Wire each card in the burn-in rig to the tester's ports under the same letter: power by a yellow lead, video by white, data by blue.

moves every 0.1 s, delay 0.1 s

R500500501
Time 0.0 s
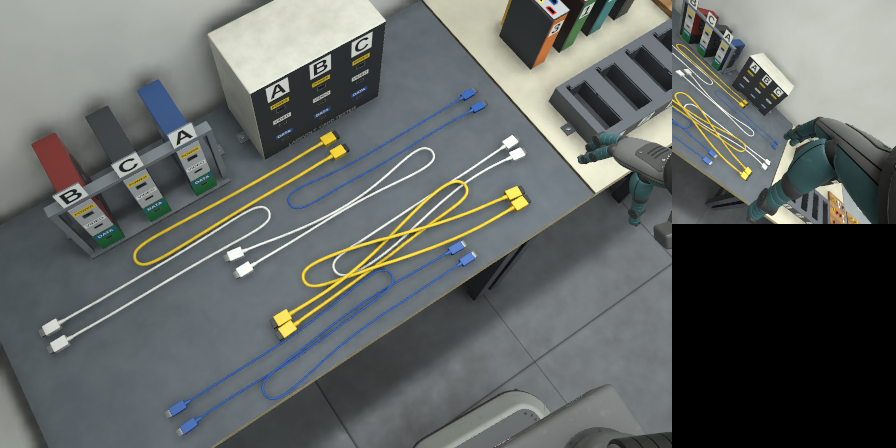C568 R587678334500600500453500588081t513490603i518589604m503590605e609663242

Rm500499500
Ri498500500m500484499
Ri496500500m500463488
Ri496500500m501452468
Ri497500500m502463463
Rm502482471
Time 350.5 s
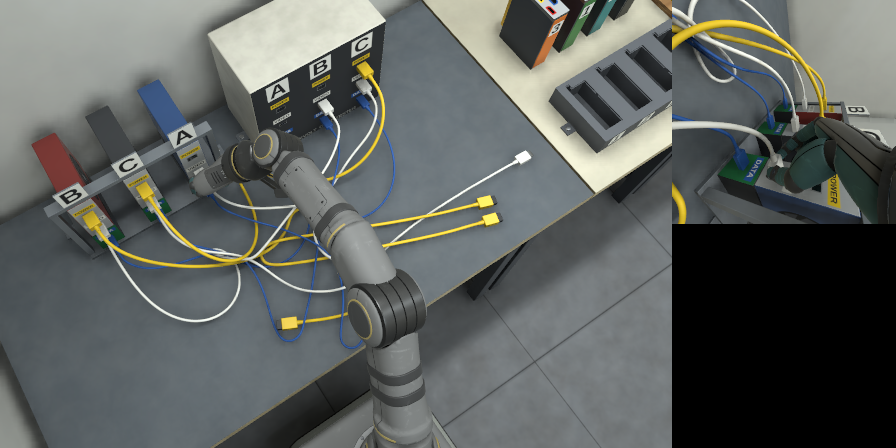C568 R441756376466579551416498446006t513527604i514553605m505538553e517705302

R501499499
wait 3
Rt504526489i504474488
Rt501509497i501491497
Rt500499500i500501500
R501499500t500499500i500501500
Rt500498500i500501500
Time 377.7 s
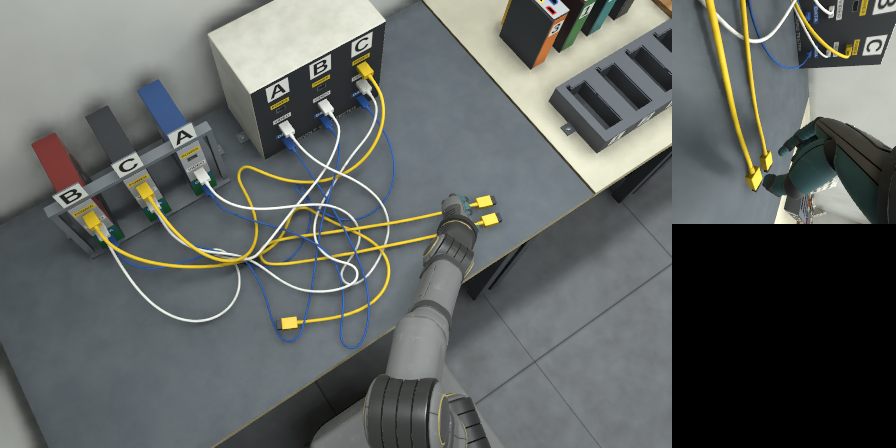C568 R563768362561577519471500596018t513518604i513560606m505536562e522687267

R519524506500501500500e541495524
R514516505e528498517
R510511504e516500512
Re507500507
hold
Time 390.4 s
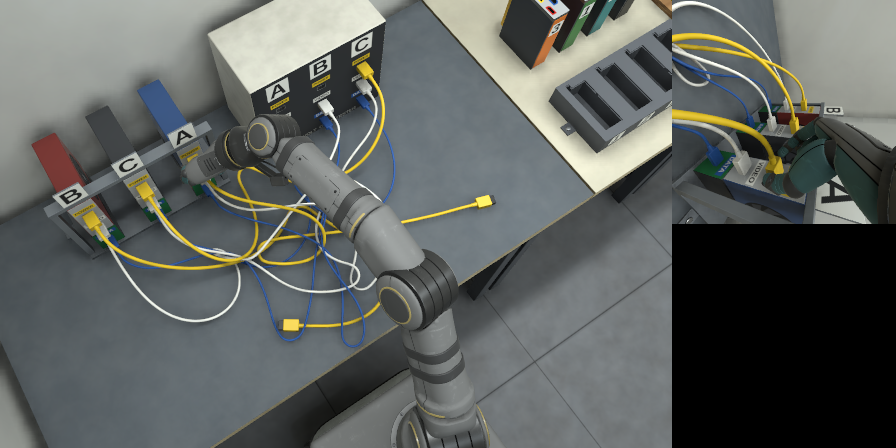C568 R440743375466580550415498447018t514518604i513559606m505537555e528702308

Rm500501504
R501498499m500500502
R503495497m500500502
R505490493
R509484486
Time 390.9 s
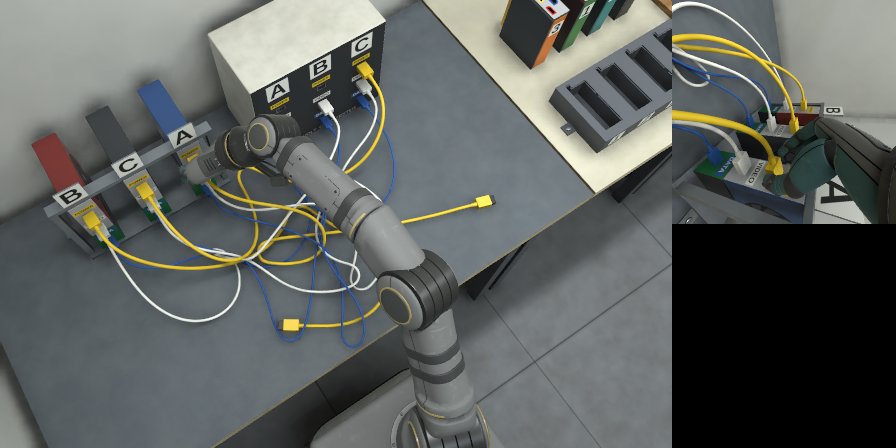C568 R441742375466580550415498447018t513518604i513560606m505536561e528702308

R513478480
R517476475
R518476474
R516481476
R512487481
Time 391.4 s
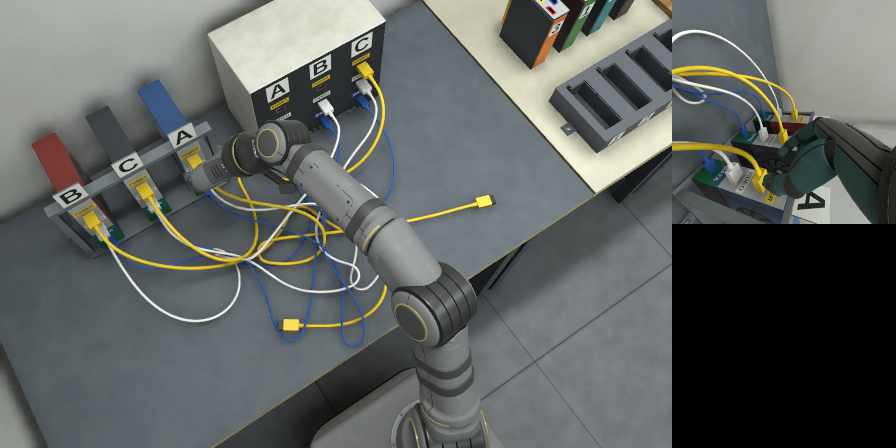C568 R446735367466579551415498447018t513518604i513560606m505536562e533695300

R508493489
R504497495
hold
hold
hold
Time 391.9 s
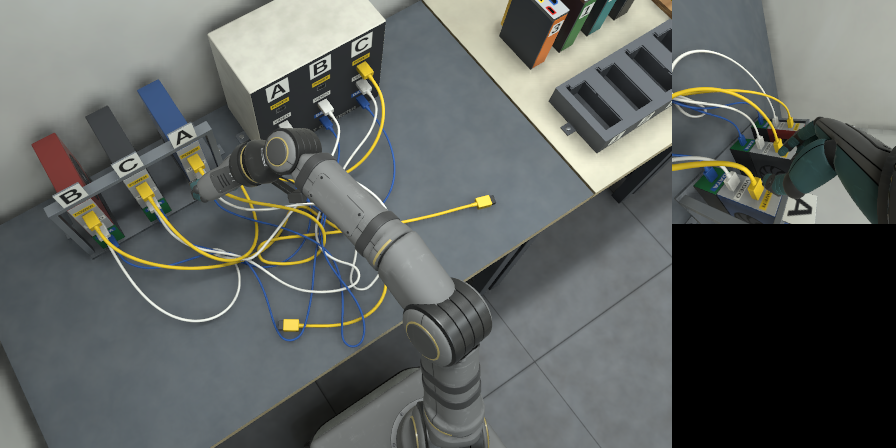C568 R449731362466580550415498447018t513518604i513560606m505536562e535691294

B500496500
B501484500
B502469501
B502461501
B501466501
B501481501
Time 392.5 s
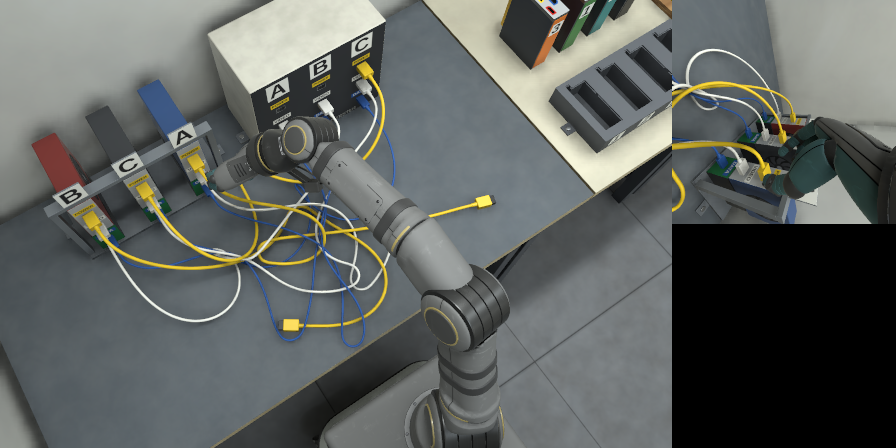C568 R457731368466580550416498446018t513518604i513560606m505536562e543691300

hold
hold
hold
hold
hold
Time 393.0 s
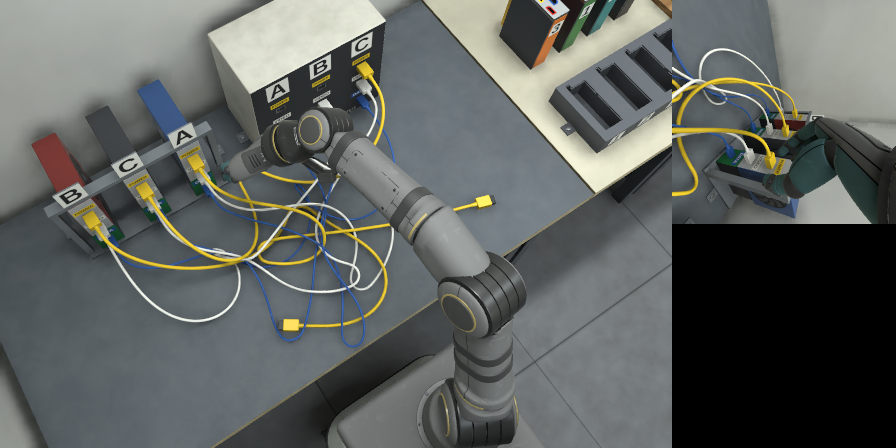C568 R460731371466580550416498446018t513518604i513560606m505536562e547691303

hold
R505500500500502500500
R511500500500505500500
R521500500500510500500
R531499500500514500500
R541500500501519500500
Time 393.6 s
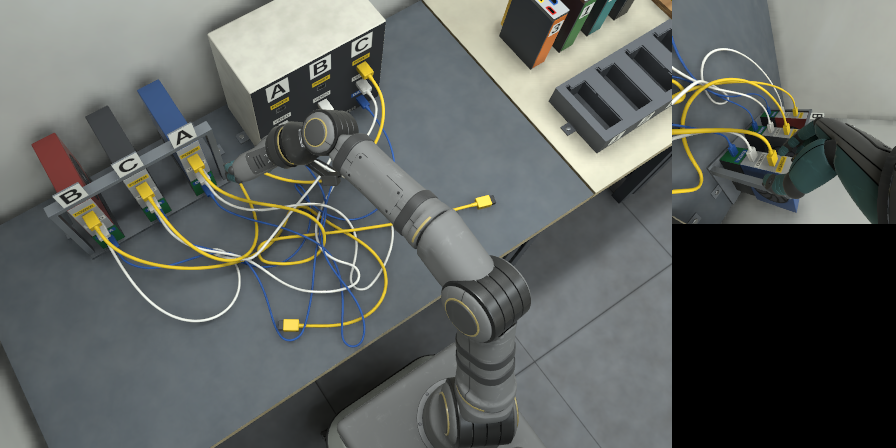C568 R463731371468580552413498450018t513518604i513560606m505536562e548690301

R549500500501522500500
R553500500501524500500
R555500500500525500500
R555500500500525499500
R555500500500525499500
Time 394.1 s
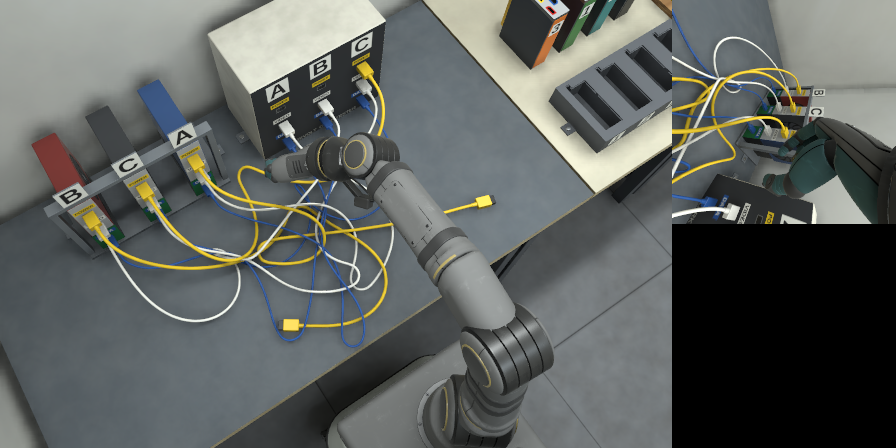C568 R481731371484579559403498477018t513518604i513560606m505536562e551685283

R554500500500525499500
R554500500500525499500
R554500500500526499500
R554500500500526499500
R554500501501525499500
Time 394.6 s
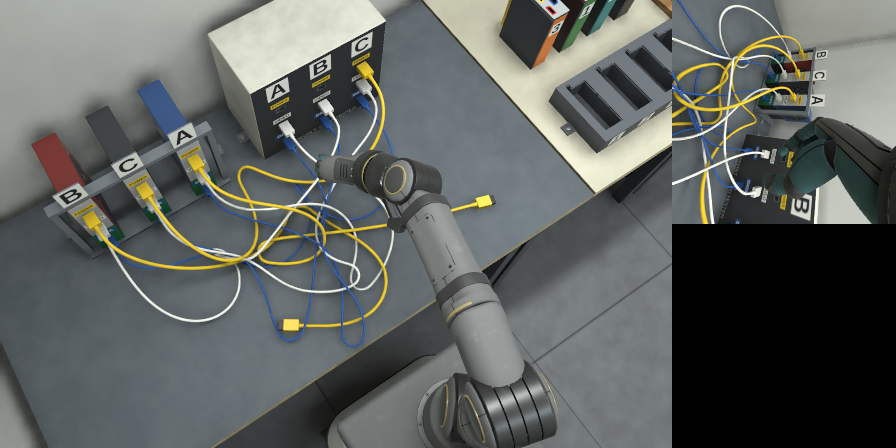C568 R504731371506579561401499511018t513518604i513560606m505536562e550684267

R554501501501525499500
R554501502501525499500e485506479
R554501501500525499500
R553500501500525499500
R552501501500525499500
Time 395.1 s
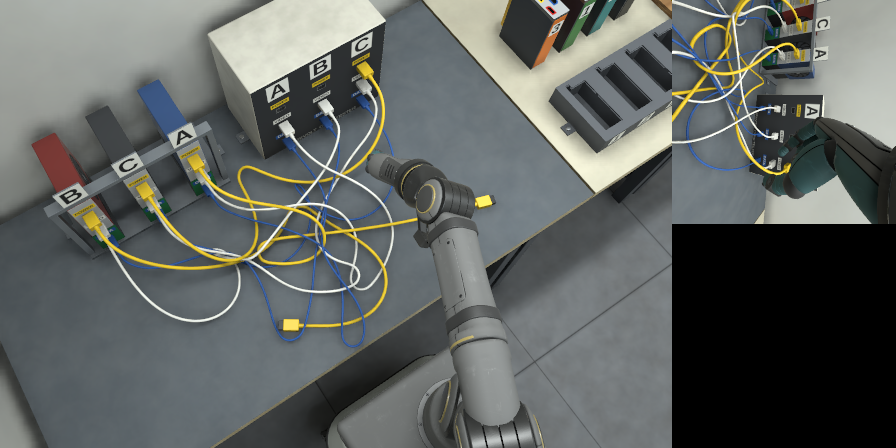C568 R526731371527578557410499544018t513518604i513560606m505536562e546687257

R550504502500525499500
R546509502500525499500
R539520502500524499500
R531530502500524499500
R524540502500524499500e469507512
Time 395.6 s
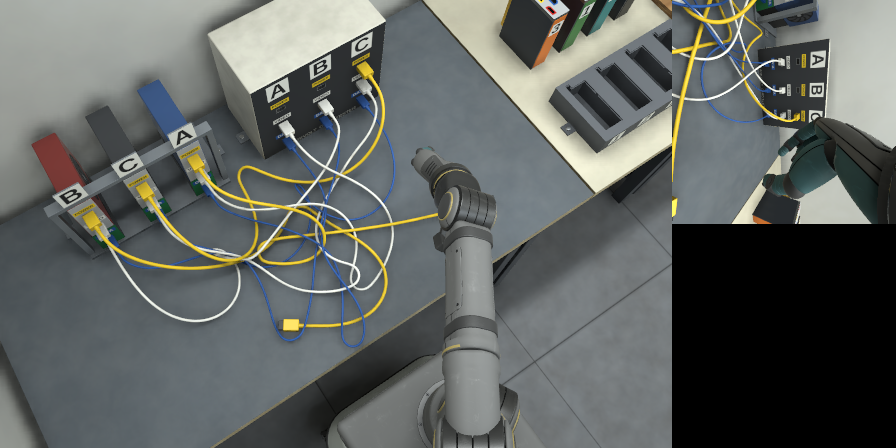C568 R546734371545578544431500572018t513518604i513560606m505536562e539689255

R519547503500525499500
R516551503500525499500
R515552503500524499500
R514549502500521499500
R513543502500517500500
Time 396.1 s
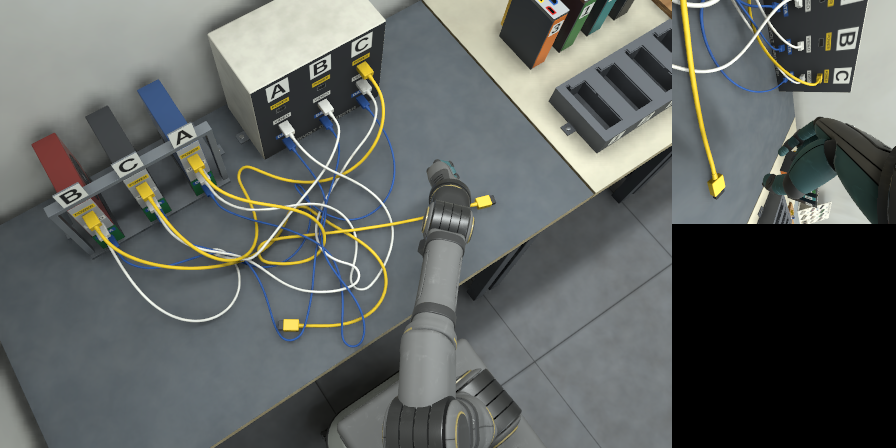C568 R555752371558577526458500591018t513518604i513560606m505536562e525692262

R510533501500511500500
R507523501500507500500
R504513500
hold
hold
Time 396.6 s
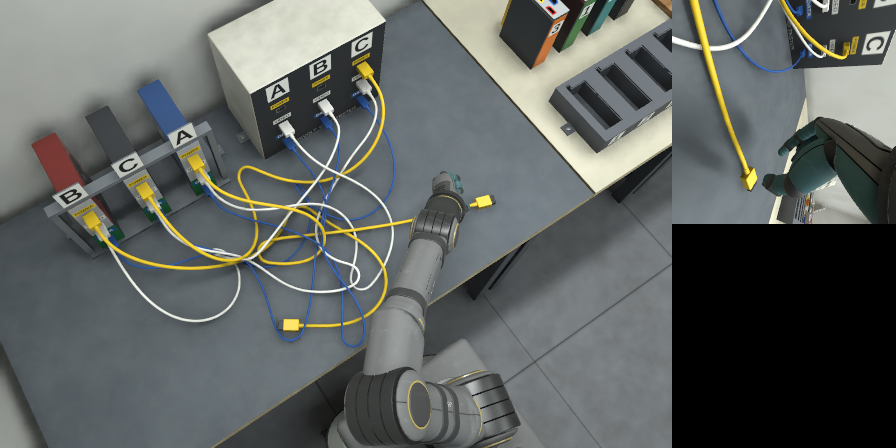C568 R559765371562576516474500597018t513518604i513560606m505536562e516697270

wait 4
R500500501
hold
hold
R504506503
R509512504
R516521506
R520526507500500501500
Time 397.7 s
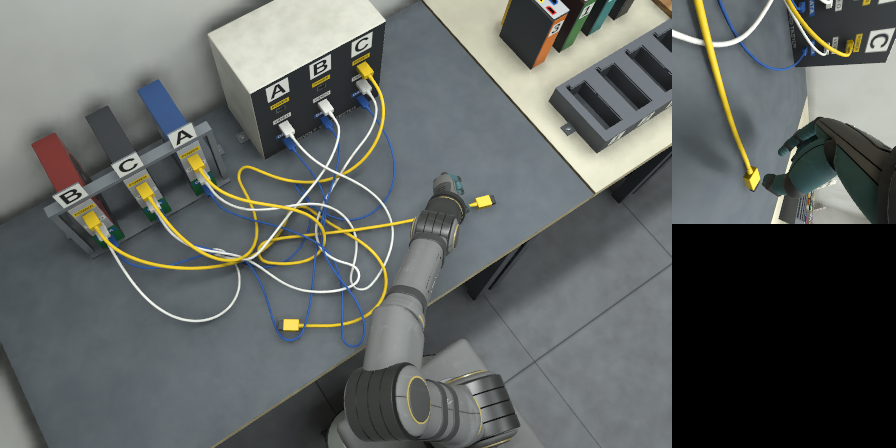C568 R560766371562576516475500597018t513518604i513560606m505536562e517696271

R522527506
R520525506
R515518504
R509512503
R505506502
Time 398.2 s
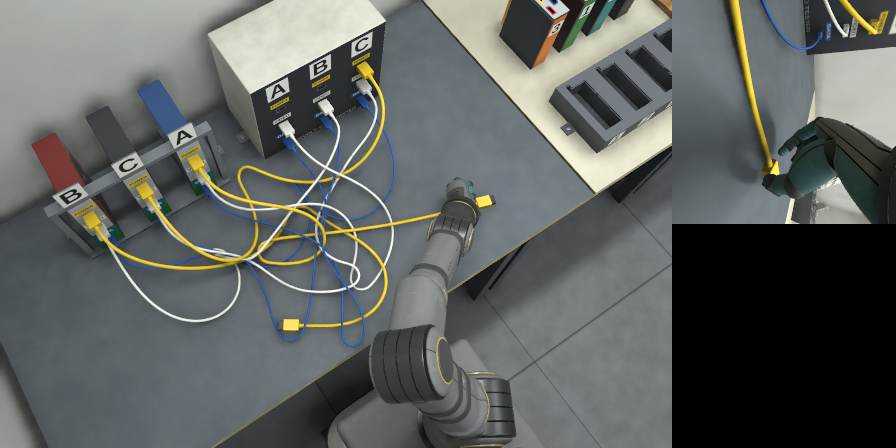C568 R567776373562577516475500597018t513518604i513560606m505536562e524692282

hold
hold
Rt500502500i500496499
Rt500504500i500494499
Ri500494500
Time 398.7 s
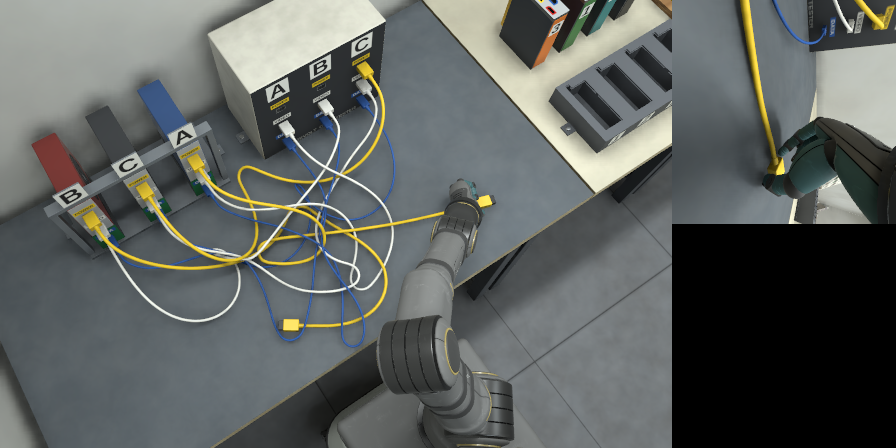C568 R569778374562577516475500597017t513518604i513560606m505536562e526692284

Rt500504500
Ri500496500
Rt500503501i500495500
Rt500499500i500498499
Rt501510497i502489496m500500499
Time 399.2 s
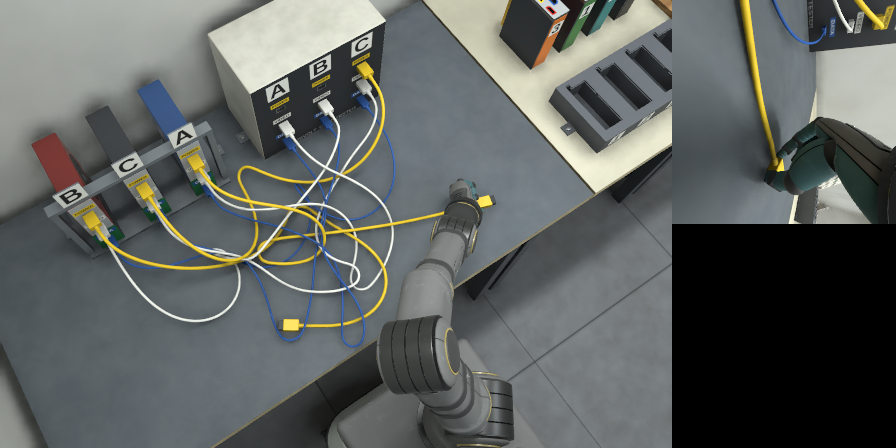C568 R569778374562577516475500597010t513522605i513554606m505536562e526692284

Rt502521492i504479491m500500497
Rt503529488i505474487
Rm500500497
Rt504526489m500500497
Rt506526489
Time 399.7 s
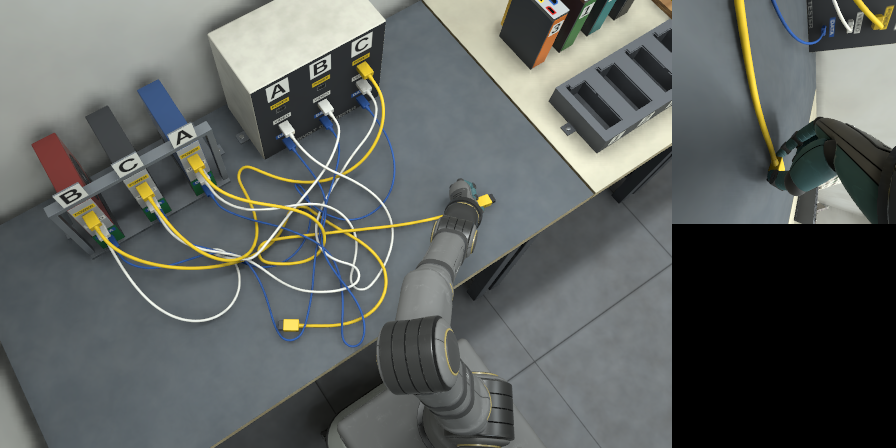C568 R569778374562577516475500597007t511525604i514552605m505536559e526692284

Ri505475488m500500497
hold
hold
R500497501i505475488m500500498
R499493501
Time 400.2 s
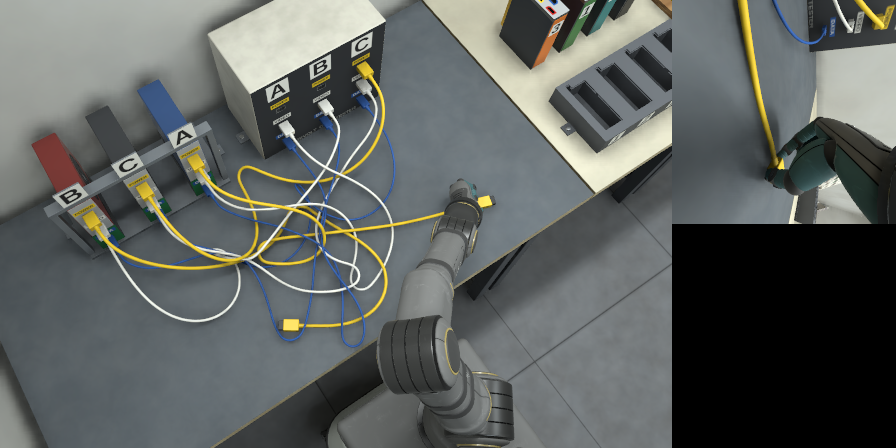C568 R569778374562577516475500597007t514524604i513552605m505536556e526692284

R497484501500499500500
R495475501500496500500t502526489m500501498
R492464501500492500500
R489455502500487500500
R487450502500483500500
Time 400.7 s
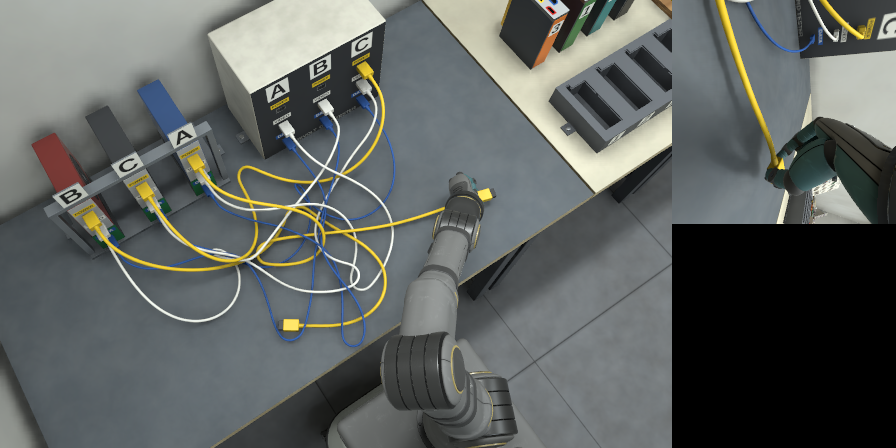C568 R567769374561577520470500595007t514524604i513552605m505537553e527690279

R486448502499479501500
R487449501499477501500e543490469
R487450501499475501500
R487450502499475501500
R486450503499475501500
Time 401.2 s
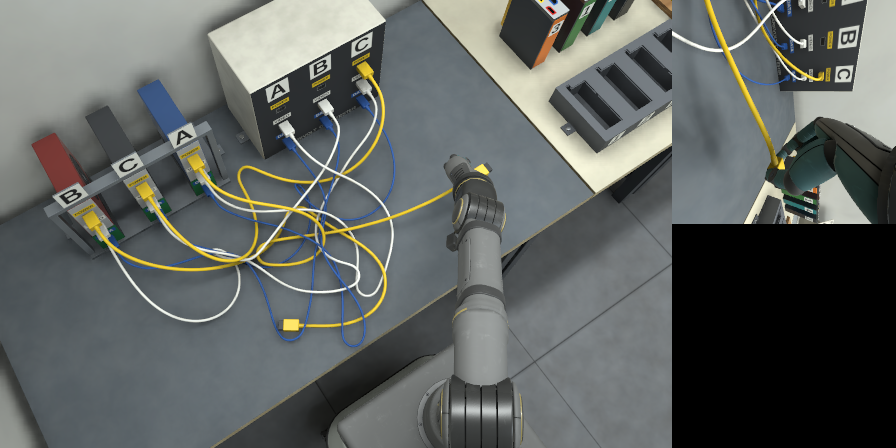C568 R561749375552578536443500582007t514525604i513552605m505537553e542686266

R483455504499476501500
R478462505500476501500
R470473506500476501500
R463482508500476501500
R457490509499475500500
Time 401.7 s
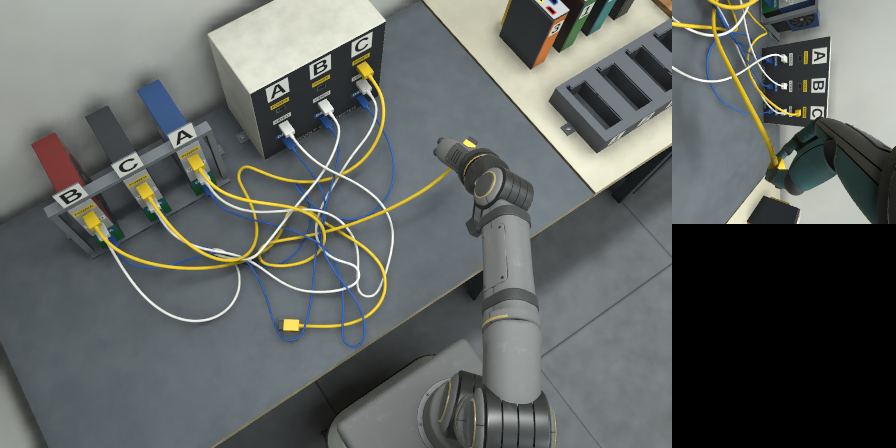C568 R552733377536579550419500559007t514525604i513552605m505537553e550685263

R452496510499475500500
R450499511499475500500
R448500511499475501500
R448500512499475501500
R448500512499475501500
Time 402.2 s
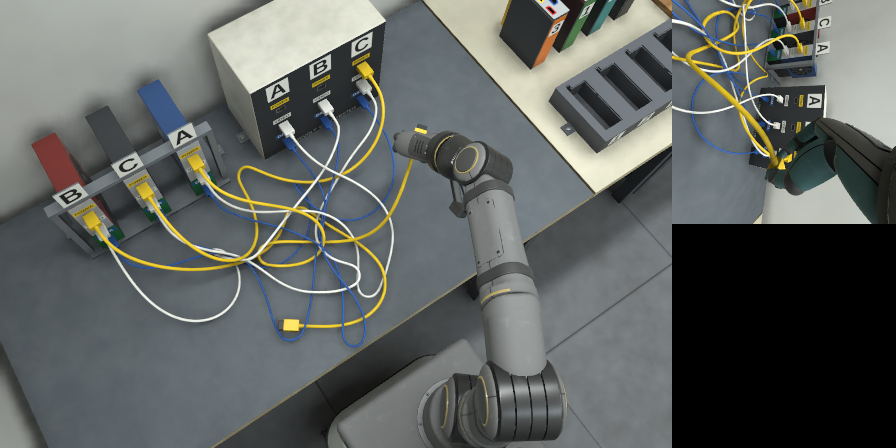C568 R532732381518579558404500528007t513525604i513552605m505537553e553684270

R449500512499475500500
R449500512499475501500
R448500511499475500500
R448500512499475501500
R448500512499475500500
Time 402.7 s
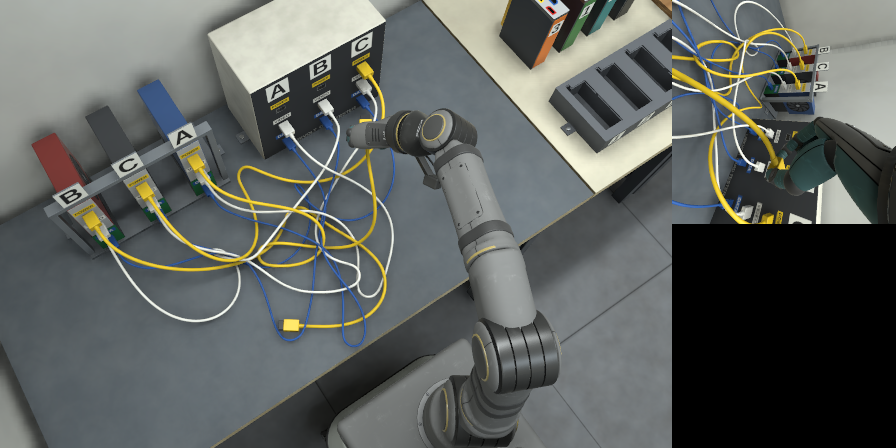C568 R511732386497580559400501494007t513525604i513552605m505537553e553685284

R449501512499475500500
R453505511499475500500
R457510511499475500500
R464519511499478500500
R470525511499481500500
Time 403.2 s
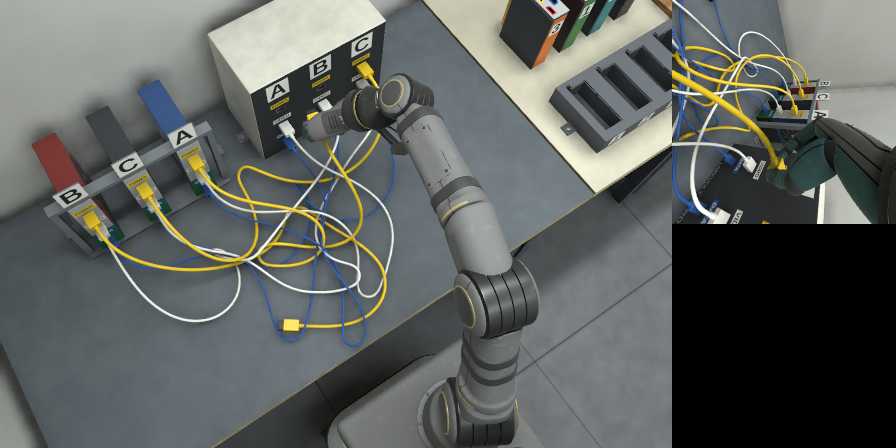C568 R491733390477581553408501460007t513525604i513552605m505537553e551690302

R478527511500487501500
R484525512500492501500
R489517510500496501500
R493511509
R496505505
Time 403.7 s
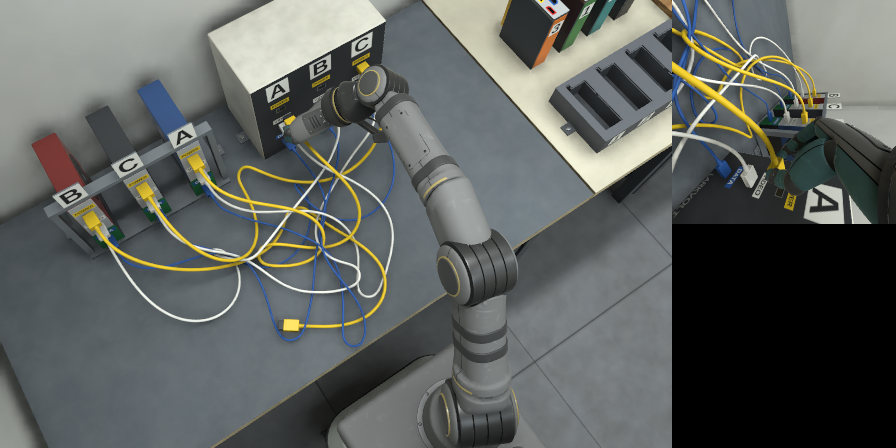C568 R482743394469582549416500447007t513525604i513552605m505537553e547699315

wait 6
R501499500
hold
hold
R499499502
R497499504
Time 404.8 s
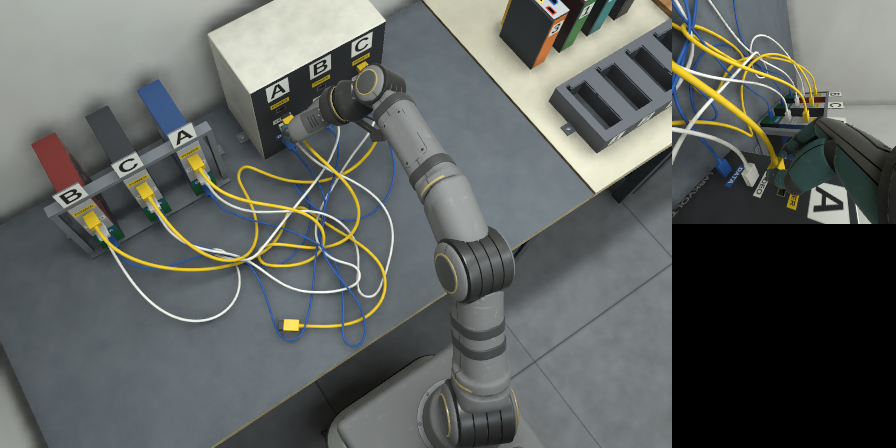C568 R482743395469582549416500446007t513525604i513552605m505537553e547700316

R496499506
R496499507
R496499506
R497499505
R497499505t503527488
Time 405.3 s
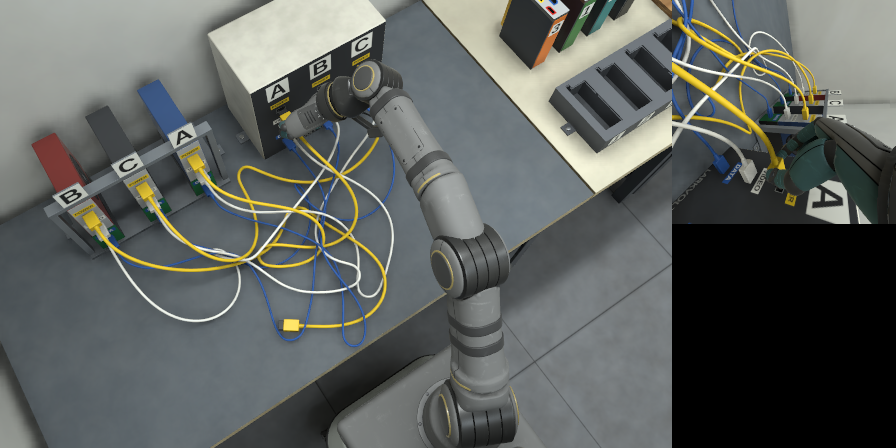C568 R480743397469582549416500446007t513525604i513552605m505537553e546702318

R498500505
R498500505
R498500504
R498500504
hold
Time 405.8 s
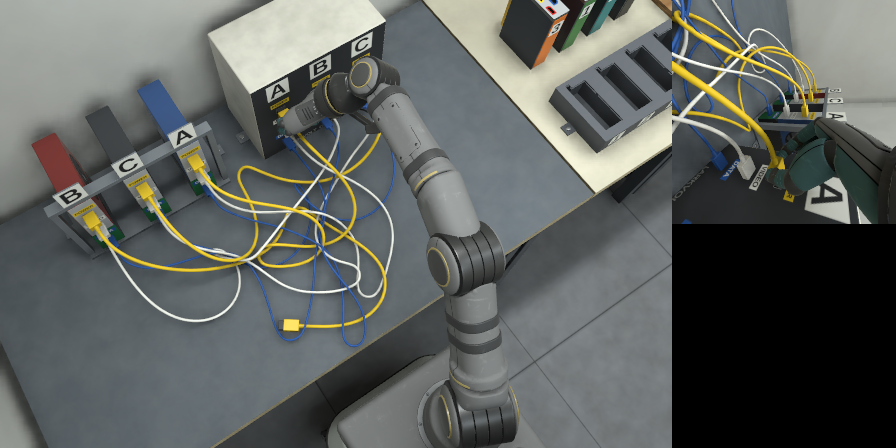C568 R480743398469582549416500446007t514525604i513552605m505537553e545704320

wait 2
R500501503t502530486i506472486
R500501505t502532484i506470484
R500502507t502533483i506469483
R500502509
R499500509
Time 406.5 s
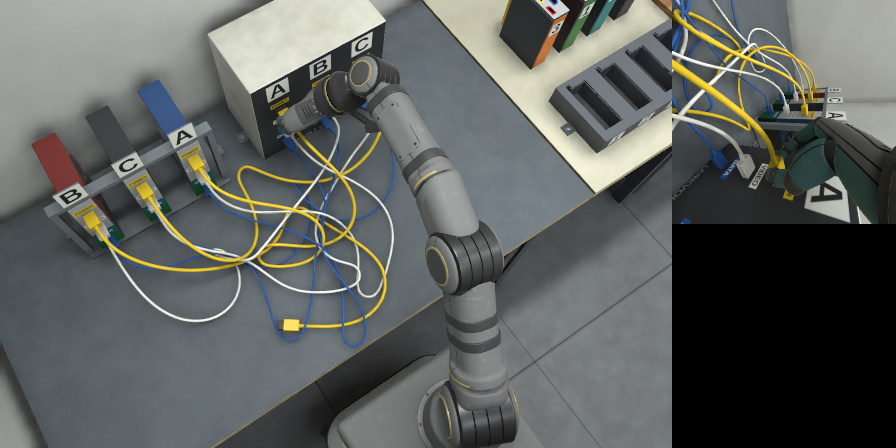C568 R479743399469582548416500446007t514525604i513552605m505537553e544704320

R498500509
R498499508
hold
R498502507
R498504507
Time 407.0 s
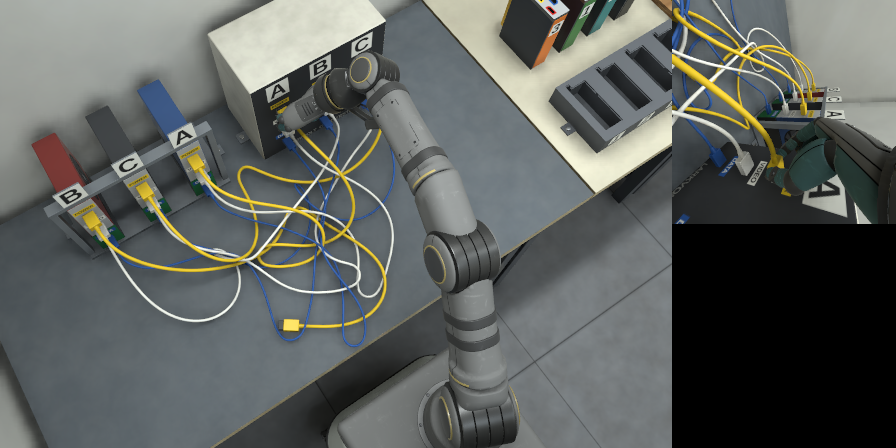C568 R479742400468582548416499446007t514526603i514552605m505537553e544706322

R497506507t503531484i506467481
R497507507
hold
R498502507
R500498506
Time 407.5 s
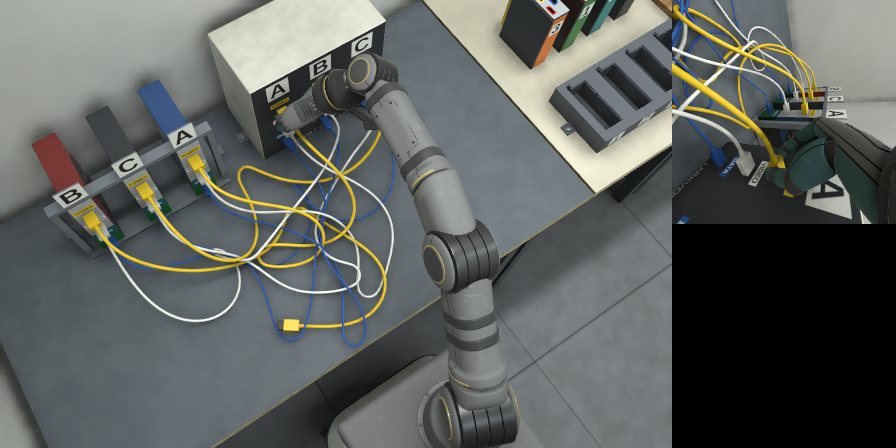C568 R479744400468582548416499446007t515525603i513552605m505537553e543707322

R500497507
hold
R500500506
R500502506501501500500
R500505505
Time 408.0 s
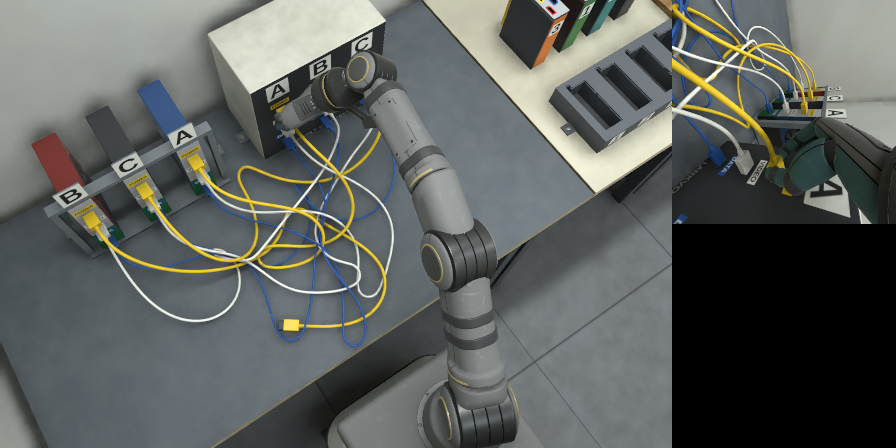C568 R479743400469582548416500446007t515525603i513552605m505537553e543707322

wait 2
R500502506
R500501506
R500500505
R501500504
R501500501
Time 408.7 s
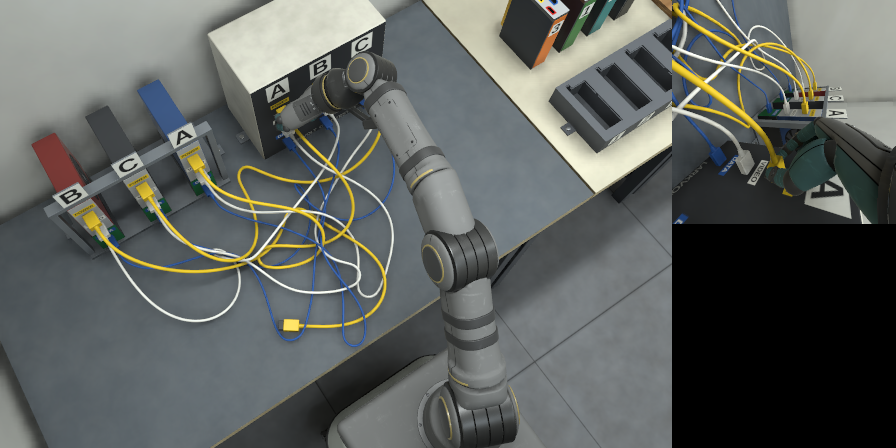C568 R479743400469582548416500446007t515525603i513552605m505537553e543707322

R502500498
hold
R501500498
R501499499
hold
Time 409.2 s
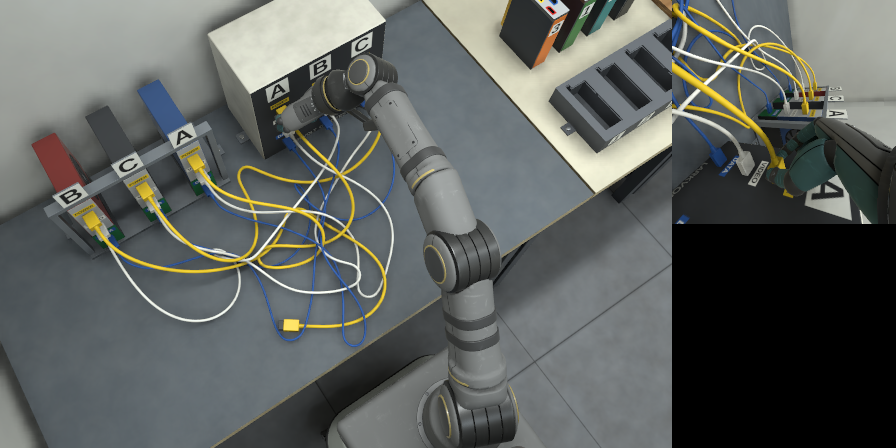C568 R479743400469581549416500446007t513525603i513552605m505537553e544705321

hold
Rt502517494i503482493
Rt500499500i500499500
Ri500501500
Rt500499500i500502500
Rt500499500i500502500
Rt500498500i500502500
Rt500495500i500505500m500499504
Rt500496500m500500505
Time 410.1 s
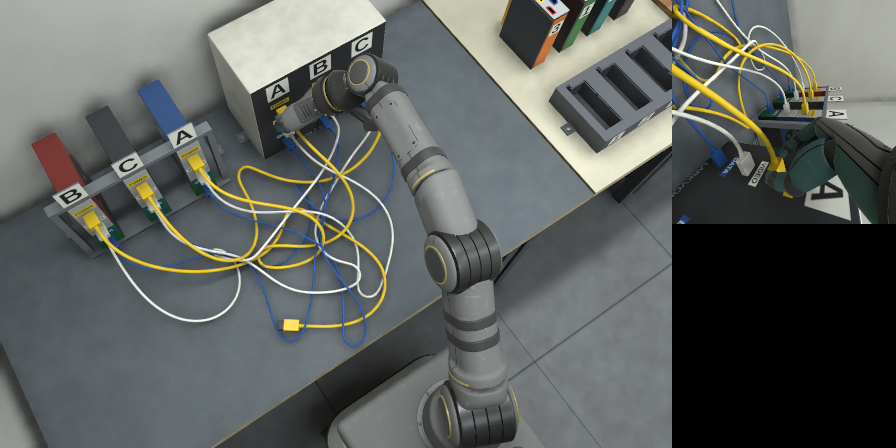C568 R479743400469581549416500446012t513522604i513555605m505537553e544705321

Rm500500506
Rt500499501m500500505
Rm500500505
Rm500499503
R501497498m500500502
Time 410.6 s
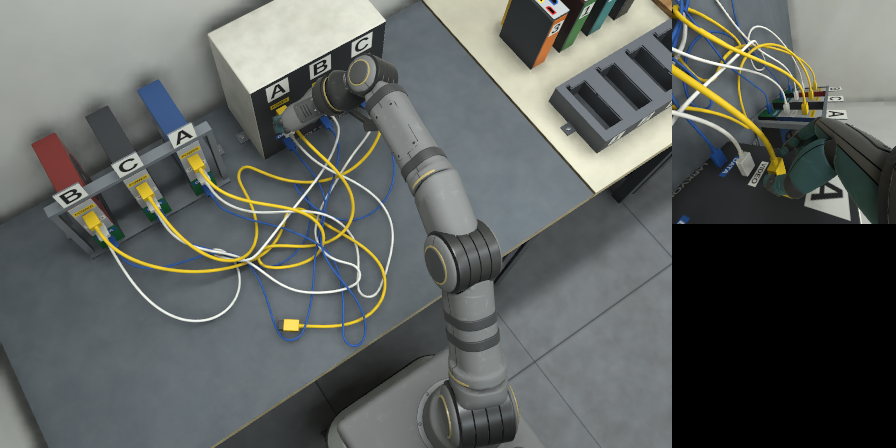C568 R479743400469581549416500446018t512518604i513560605m506537560e544705321

R503493495
R507487490
R511480484
R515476478
R517474474
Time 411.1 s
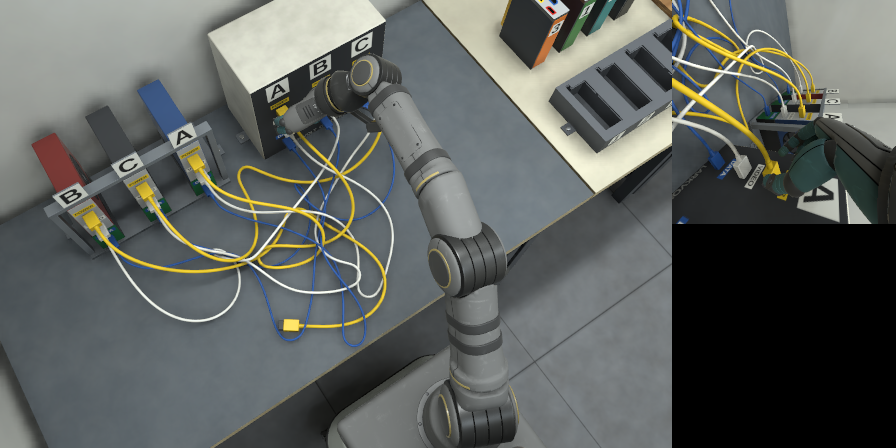C568 R480740397469581549416500446018t512518605i513560605m506536562e545702318

R516477475
R514483479
R510490486
hold
hold
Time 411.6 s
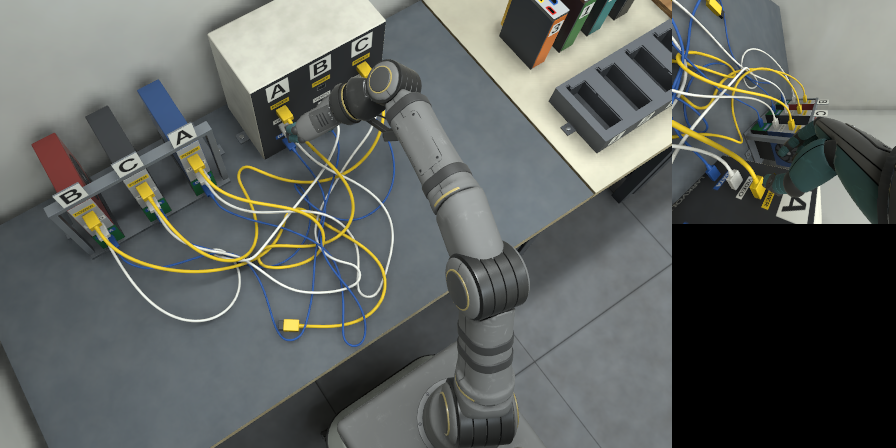C568 R486732388469581549415500447018t512518605i513560605m506536562e549694308

hold
hold
B500497500
B500488500
B500475499
B500462499
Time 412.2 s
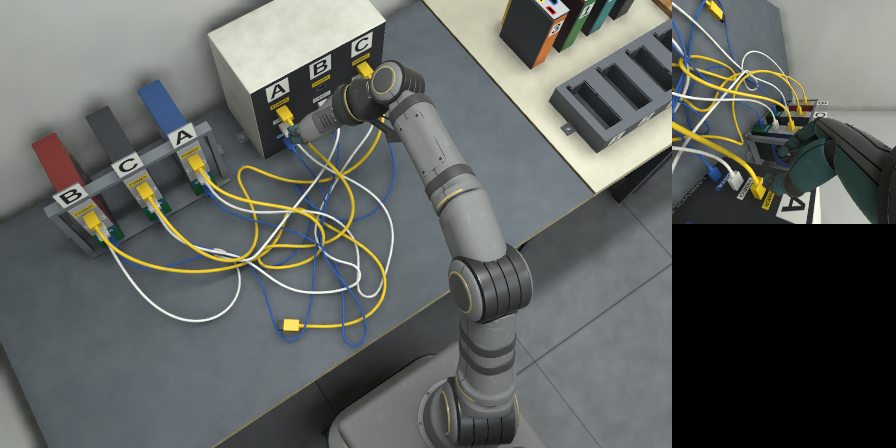C568 R488731388469581549416500446018t512518605i513560605m506536562e551693308

B500450498
B500441498
B499435498
B499432498
B500432498
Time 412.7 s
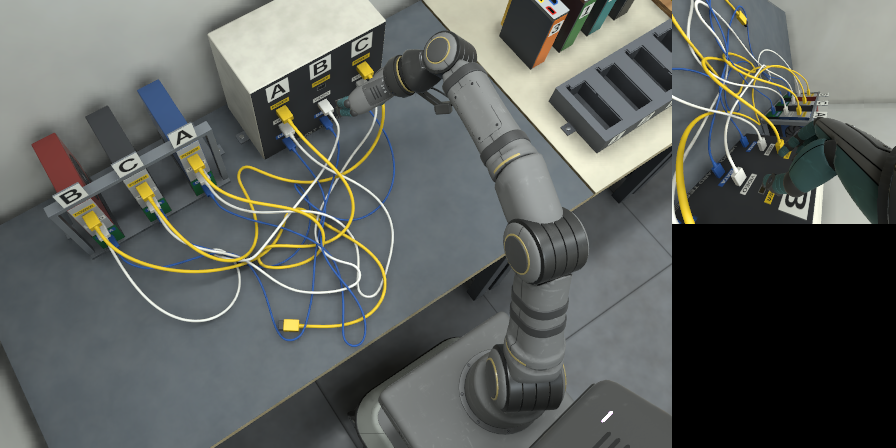C568 R510731403469581549415500447018t512518605i513560605m506536562e572693322

B500434498
B500440499
B500448499
R499499499 B500459499
B500472499
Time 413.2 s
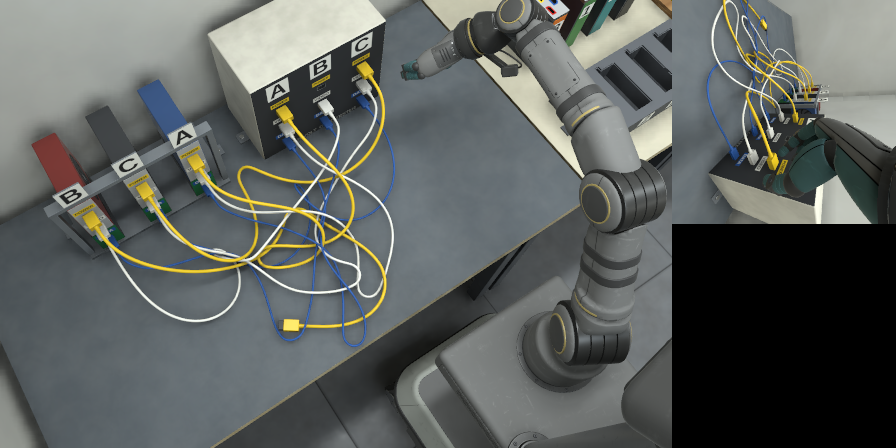C568 R538731420469581549415500447018t512518605i513560605m506536562e599693339

B500486499
hold
hold
hold
hold
